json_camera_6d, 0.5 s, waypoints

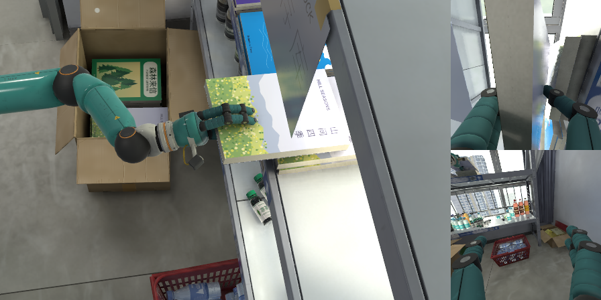R -751 555 1455, 99 8 12, -3 93 -36, 126, tips 0 -75 146, 12 74 147, -12 74 147. L 44 -64 1366, 97 -23 -7, 16 39 91, 19, tips 0 35 145, 12 -3 145, -12 0 145. Base. Camera 2372, 8 -43 -90
{"right": {"position": [-0.751, 0.555, 1.455], "rotation": [0.142, -0.352, -0.925, -0.033, 0.932, -0.360], "gripper": 0.126, "thumb": [0.000, -0.075, 0.146], "index": [0.012, 0.074, 0.147], "middle": [-0.012, 0.074, 0.147]}, "left": {"position": [0.044, -0.064, 1.366], "rotation": [0.183, 0.890, -0.417, 0.158, 0.393, 0.906], "gripper": 0.019, "thumb": [0.000, 0.035, 0.145], "index": [0.012, -0.003, 0.145], "middle": [-0.012, 0.000, 0.145]}, "base": [0.000, 0.000, 0.000]}

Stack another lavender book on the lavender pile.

{"right": {"position": [-0.752, 0.555, 1.455], "rotation": [0.141, -0.352, -0.925, -0.032, 0.932, -0.360], "gripper": 0.126, "thumb": [0.000, -0.075, 0.146], "index": [0.012, 0.074, 0.147], "middle": [-0.012, 0.074, 0.147]}, "left": {"position": [0.068, -0.054, 1.394], "rotation": [0.181, 0.889, -0.420, 0.118, 0.405, 0.907], "gripper": 0.004, "thumb": [0.000, 0.006, 0.137], "index": [0.012, 0.015, 0.135], "middle": [-0.012, 0.023, 0.129]}, "base": [0.000, 0.000, 0.000]}
